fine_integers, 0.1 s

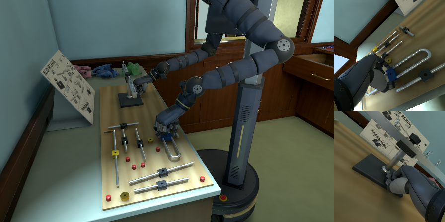R 473 165 791, 26 24 -94, 71 60 35, 0, tips 34 67 99, 20 42 63, 5 40 64, -10 37 58, -22 37 55. L 139 485 816, 0 0 -100, -78 -63 0, 24, tips 15 -20 124, 16 -74 125, 6 -44 70, -10 -40 62, -21 -39 56. Base. Camera -166 1140 1298, 37 -80 -46, -91 -42 -1
47336,16466,79062,12437,26898,5031,0,3410,6745,9905,2029,4241,6339,517,4014,6389,-979,3727,5842,-2206,3736,5450,13906,48508,81624,-28293,13576,-1,2383,1517,-1982,12406,1551,-7358,12513,621,-4372,7014,-1006,-4044,6238,-2088,-3943,5649,0,0,0

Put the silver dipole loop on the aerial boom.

47367,16117,77565,12446,26841,4703,0,3310,5845,10605,2029,4175,6429,520,3991,6417,-983,3733,5835,-2165,3731,5516,15374,47425,84415,-27988,14343,85,896,1606,-3478,12131,1711,-5802,12245,621,-4372,6714,-1006,-4044,5938,-2000,-3943,5497,-10,2,5
